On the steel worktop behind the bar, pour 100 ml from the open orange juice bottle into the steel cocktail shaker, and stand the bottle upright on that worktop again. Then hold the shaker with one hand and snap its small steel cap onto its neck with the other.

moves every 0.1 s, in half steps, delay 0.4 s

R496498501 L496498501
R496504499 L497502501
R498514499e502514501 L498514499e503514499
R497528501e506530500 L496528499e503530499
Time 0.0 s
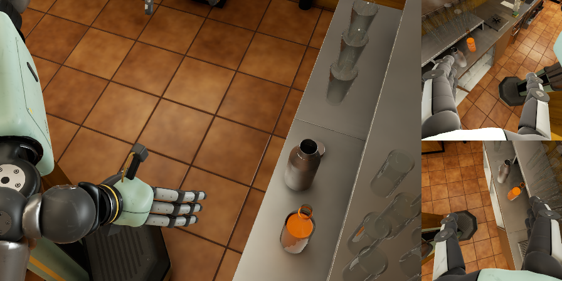C560 R470688324541578547584488448126t500425645i523574647m500574647r477574647e412676237 L475686440517559421402500479126t500576645i523426647m500426647r477426647e396675514

R497540501e504540501 L496540501e502540501
R498548499e492544497 L497548501e499544502
R496546499e494544500 L498546499e500544500
R496542501e500544500 L496542499e503544499
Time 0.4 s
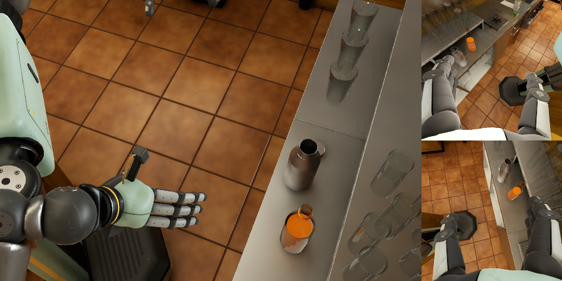C560 R469692324541578547584488448126t500425645i523574647m500574647r477574647e412679237 L475690440517559421402499479126t500576645i523426647m500426647r477426647e396678514

R496542499e504544501 L496540499e503544499
R496546499e502546501 L497546501e503546499
R498540499e506542500 L497540501e503542499
R497538501e506540500 L498538499e503538499
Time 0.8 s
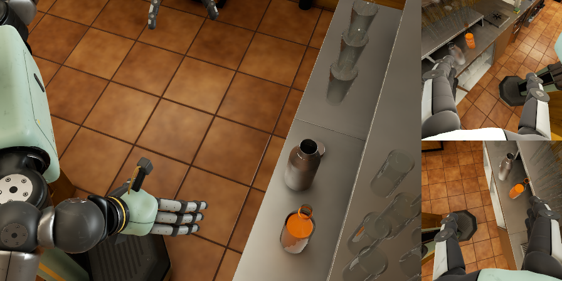C560 R470702324540578547585488448126t500425645i523574647m500574647r477574647e410688237 L475700440517559421402500479126t500576645i523426647m500426647r477426647e396688515

R497536501e504538501 L498536499e503538499
R496542499e502542501 L496540501e503542499
R496540499e502542501 L496540501e500542500
R497530501e510536502 L498530499e503534499
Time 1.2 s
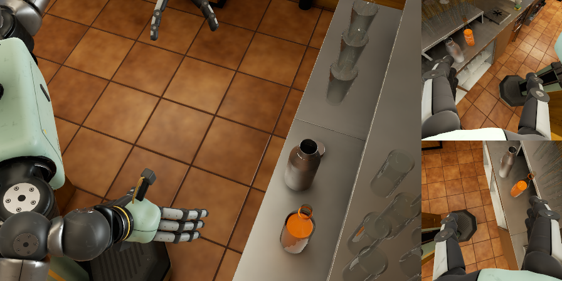C560 R470713324540578547584488448126t500425645i523574647m500574647r477574647e411698237 L475710440517559421402499479126t500576645i523426647m500426647r477426647e396697515

R497518501e514526503 L498518499e505526498
Re510510502
R496500499
L496498501
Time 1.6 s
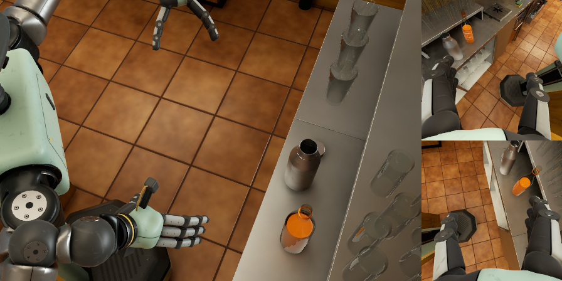C560 R470720324541578547584488448126t500425645i523574647m500574647r477574647e411706237 L475718440517559421402500479126t500576645i523426647m500426647r477426647e396706515

hold
hold
R513496500505510508500t500502500i500498500m500498500r500498500e504488501
R529490502515522518500t500506500i500494500m500494500r500494500e497474503
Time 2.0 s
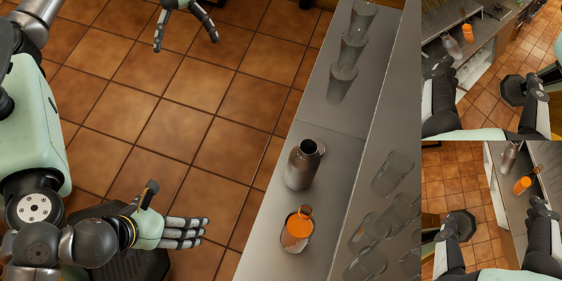C560 R469721324541578547584488448126t500425645i523574647m500574647r477574647e411708237 L475718440517559421402500479126t500576645i523426647m500426647r477426647e396707514

R546486502522536527500t500509500i500491500m500491500r500491500e487456506
R559480502530548534500t500511500i500490500m500490500r500490500e485442512
R570478506536562543500t500510499i500489499m500489499r500489499e507442515
R576478508540570548500t500508500i500491500m500491500r500491500e532454518
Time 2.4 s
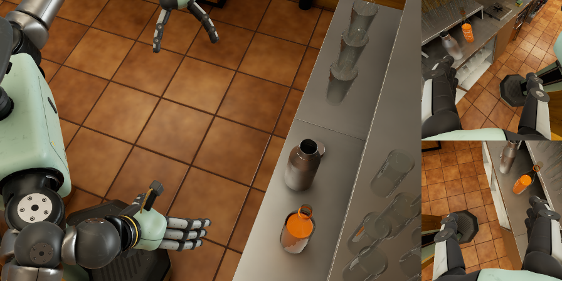C560 R473720324539579548581496441126t500427645i523571647m500571647r477571647e411705237 L475718440517559421402499479126t500576645i523426647m500426647r477426647e396707514

R578482509542574549500t500506500i500496500m500496500r500496500
R573486509542576549500t500500501
R564488510543578547500t500504501i500495500m500495500r500495500
R559490513543580547500t500498499i500499500m500499500r500499500
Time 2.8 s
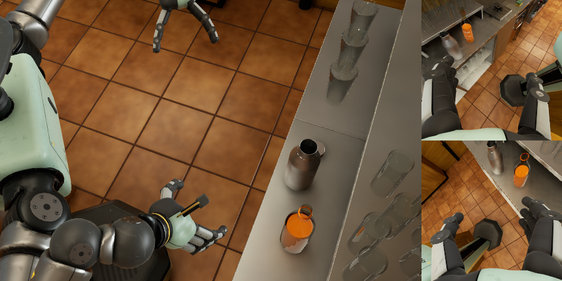C560 R490715326536578552535540415100t500439645i523557647m500557647r477557647e413693241 L475718440517559421402500479126t500576645i523426647m500426647r477426647e396707514

R557494514543582547500t500502499
R554498515545582546500t500504500i500499500m500499500r500499500
R551502516548582545500t500512500i500494500m500494500r500494500
R548504515550582544500t500501500i500500499m500500499r500500499
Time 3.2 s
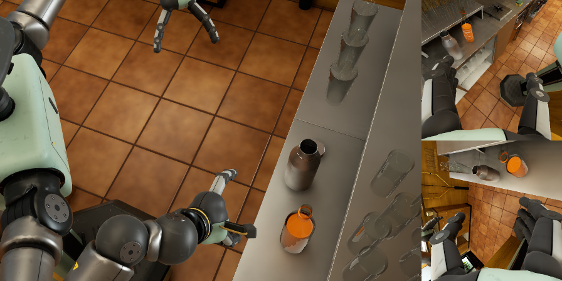C560 R503713328538575553476564427096t500441646i523555647m500555647r477555647e420687245 L475718440517559421402499479126t500576645i523426647m500426647r477426647e396707514

R541508515551582542500t500499499i500502500m500502500r500502500
R537510515555584541500
R533514514556580539500
R531516515560580539500
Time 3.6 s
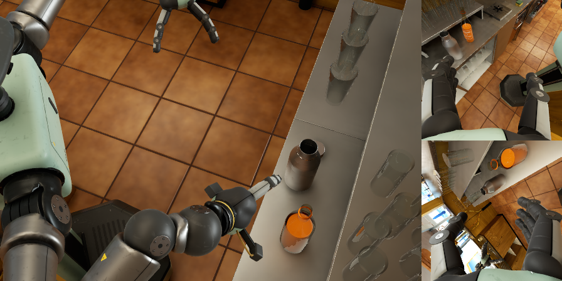C560 R515714331546572552423562483087t500447646i523552647m500552647r477552647e426685247 L475718440517559421402499479126t500576645i523426647m500426647r477426647e396707514

R527520514563580538500
R524524515566578535500
R521528512569576533500
R515530512573574533500
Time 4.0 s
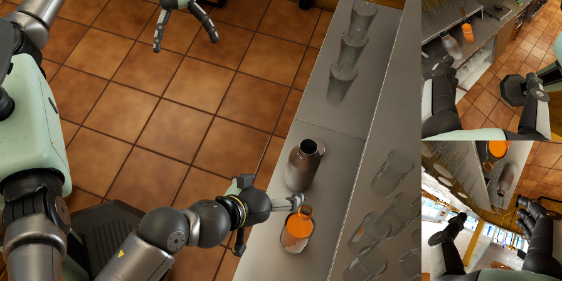C560 R525718335558565549424522561095t500443645i523556647m500556647r477556647e430687248 L475718440517559421402500479126t500576645i523426647m500426647r477426647e396707514

R511532510576572532500
R510536508577568528500
R506540506580566527500
R502544505584564526500
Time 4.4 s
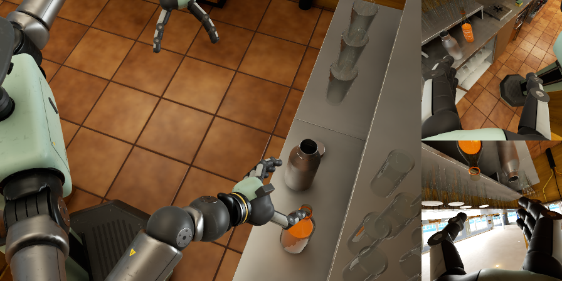C560 R530723337568558545464473589095t500443645i523556647m500556647r477556647e434692247 L475718440517559421402499479126t500576645i523426647m500426647r477426647e396707514

R497548501586560527500
R496550499587556525500
R493554495592554522500
R489556494594552521500
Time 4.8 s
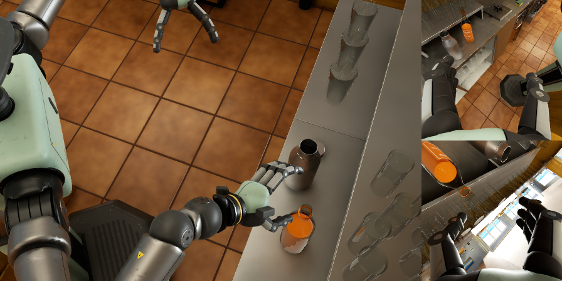C560 R532733339580547538521419555095t500443645i523556647m500556647r477556647e437699246 L475718440517559421402499479126t500576645i523426647m500426647r477426647e396707514

R486558491594548521500
R483562488592544521500e471624487
R480566484594540521500e446658496
R480564480591536518500e423670513
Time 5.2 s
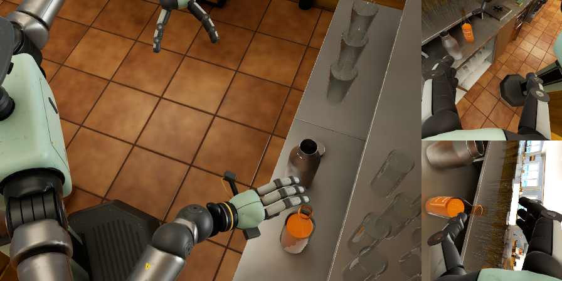C560 R531745338587537533544413480095t500443645i523556647m500556647r477556647e437714243 L475718440517559421402499479126t500576645i523426647m500426647r477426647e396707514

R478560479584530515500e410656525
R475558480577524515500
R480546484564518512500
R487532489544512507500
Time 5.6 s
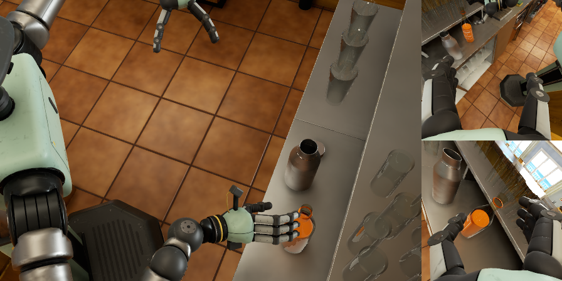C560 R527759334591529529540457419095t500443645i523556647m500556647r477556647e426746243 L475718440517559421402499479126t500576645i523426647m500426647r477426647e396707514

R492518493524506504500
R495506496510502502500
hold
hold
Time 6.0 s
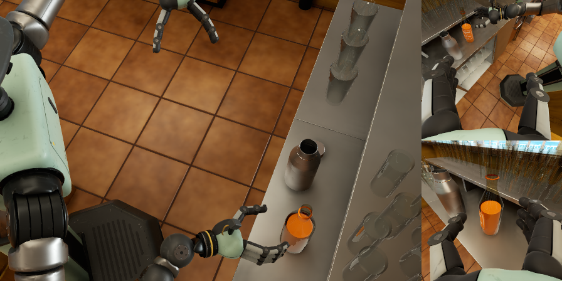C560 R524768331592525529531498405095t500443645i523556647m500556647r477556647e409768250 L475718440517559421402500479126t500576645i523426647m500426647r477426647e396707514

hold
hold
R497496501
R496496501
R496496501
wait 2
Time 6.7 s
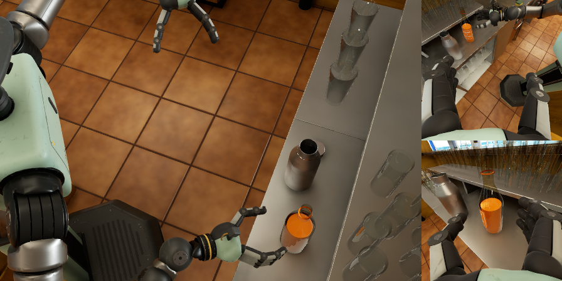C560 R524768331593524529530500405095t500443645i523556647m500556647r477556647e407770251 L475718440517559421402499479126t500576645i523426647m500426647r477426647e396707514

hold
R507510505
R518524509
R534540512
R543550516e532534531
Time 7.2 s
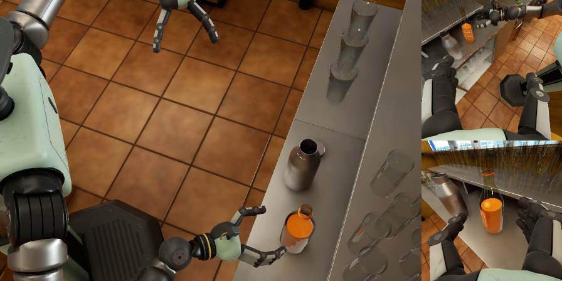C560 R524768331593524529530500405095t500443645i523556647m500556647r477556647e407770251 L475718440517559421402499479126t500576645i523426647m500426647r477426647e396707514

R543548516
R540538512
R538534514
R538530514t500503500i500499500m500499500r500499500
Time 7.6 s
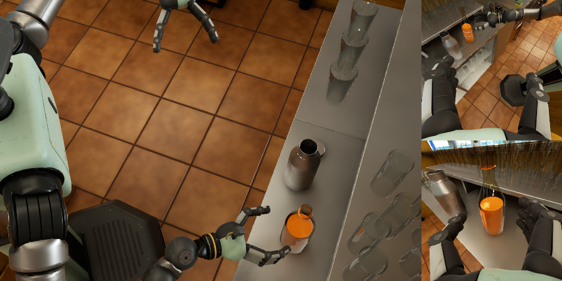C560 R531776334592524530530500405095t500443645i523556647m500556647r477556647e411776256 L475718440517559421402500479126t500576645i523426647m500426647r477426647e396707514

R532526512t500506500i500496500m500496500r500496500
R527520508
R514510503i500495500m500495500r500495500
Rt500498500i500501500m500501500r500501500
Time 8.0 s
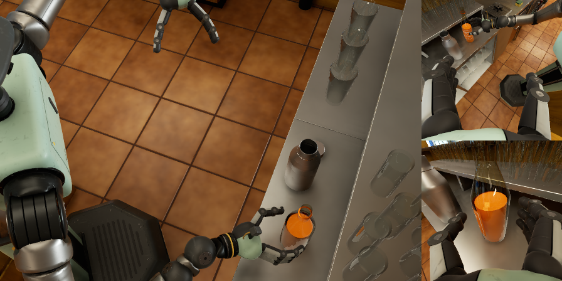C560 R540784337593524530530500405095t500443645i523556647m500556647r477556647e417782263 L475718440517559421402500479126t500576645i523426647m500426647r477426647e396707514

Rt500503501i500497500m500497500r500497500
Rt500498500i500499500m500499500r500499500
Rt500502500i500495500m500495500r500495500
Rt500505500i500493500m500493500r500493500
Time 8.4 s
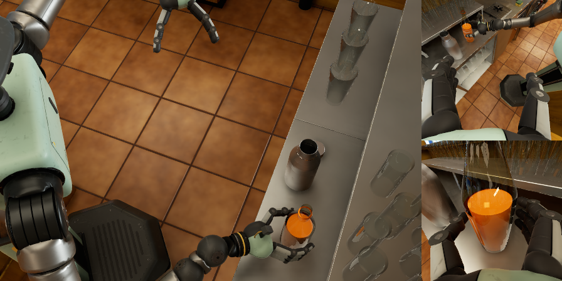C560 R544787339592524530530500405086t500448645i523551647m500551647r477551647e419784266 L475719440517559421402499479126t500576645i523426647m500426647r477426647e396707514

R500498500t500509500i500490500m500490500r500490500
Rt500511500i500488500m500488500r500488500
Ri500489500m500489500r500489500
Rt500495500i500499500m500501500r500501500
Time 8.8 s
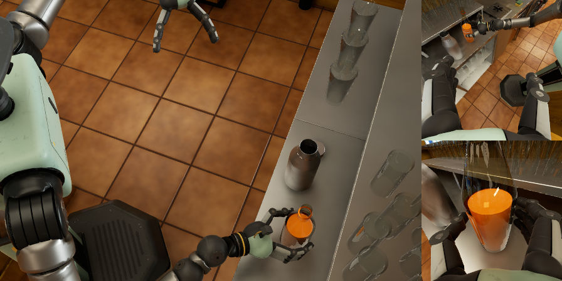C560 R544787338592524530530500405082t500448645i523548647m500548647r477548647e419784265 L475718440517559421402499479126t500576645i523426647m500426647r477426647e396707514

Rt500505500i500498500m500498500r500498500
Rt500516498i500494499m500494499r500494499
Rt500525496i500490498m500488498r500488498
Rt500522497
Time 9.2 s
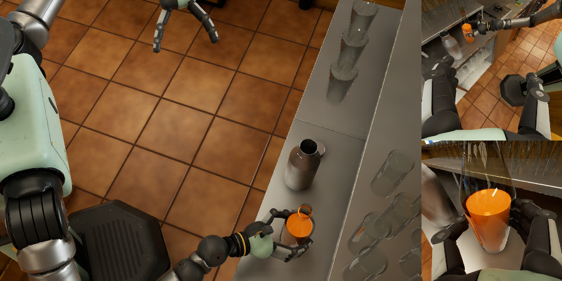C560 R544787338592524530530500405069t500453645i523540647m500540647r477540647e419784266 L475718440517559421402499479126t500576645i523426647m500426647r477426647e396707514

Rt500524496i500486498m500485498r500485498
hold
hold
hold
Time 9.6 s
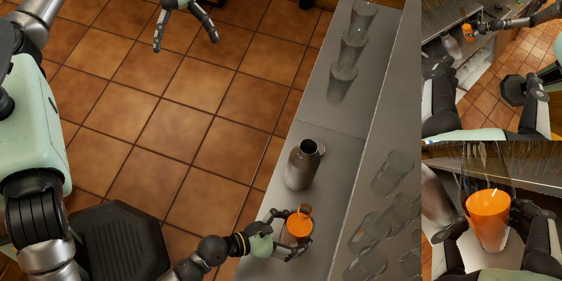C560 R544787339592524530530500405067t500455645i523540646m500540646r477540646e419784266 L475718440517559421402499479126t500576645i523426647m500426647r477426647e396707514

hold
R497498497
hold
hold
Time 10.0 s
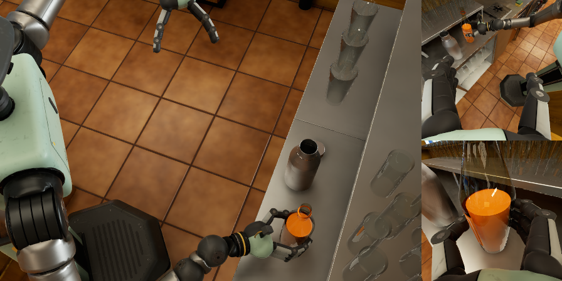C560 R544787339592524530530500405067t500455645i523539646m500539646r477539646e419784266 L475718440517559421402499479126t500576645i523426647m500426647r477426647e396707514

hold
R497480501
R497460501497502501500e518486492
R499434502492502497500e531478490
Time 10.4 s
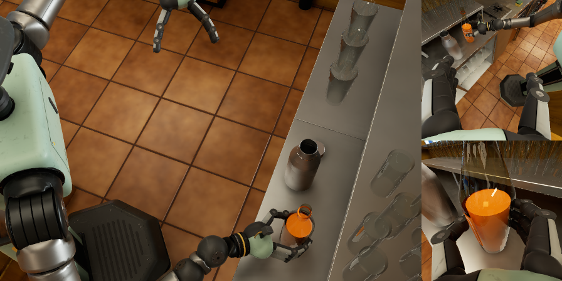C560 R544787338592524530530500405067t500455645i523539646m500539647r477539647e419784265 L475718440517559421402499479126t500576645i523426647m500426647r477426647e396707514

R499420504482504496500e538480495
R500432506474506495500e543486505
R503452510468506495500e543492511
R503470510464506493500e541496515
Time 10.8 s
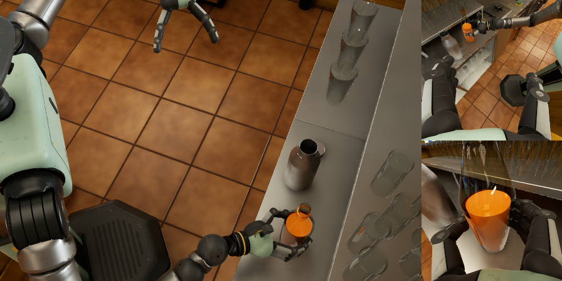C560 R544783338592525528530499404067t500455645i523539646m500539647r477539647e422781264 L476719440517559421402499479126t500576645i523426647m500426647r477426647e396707514

R503474510464508493500e543496517
R503478510464508493500e547490517
R503478510464508493500e553482517
R504482508463508495500e561478520
